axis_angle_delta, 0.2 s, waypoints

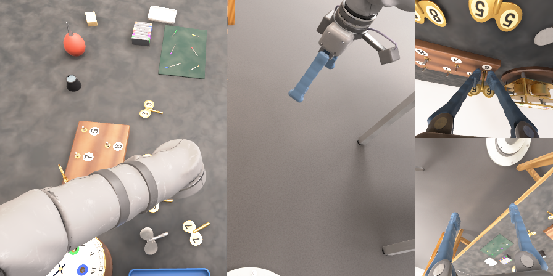R 563 -162 190, 0 0 -100, -41 91 0, 124. L 511 359 39, 25 61 -76, -94 35 -3, 15. Camera 275 297 702, 39 -29 -87, -40 -91 13

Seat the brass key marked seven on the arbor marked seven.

left position: -0.2 -0.4 0.1; rotation: 0.35 -0.04 -0.93 0.8
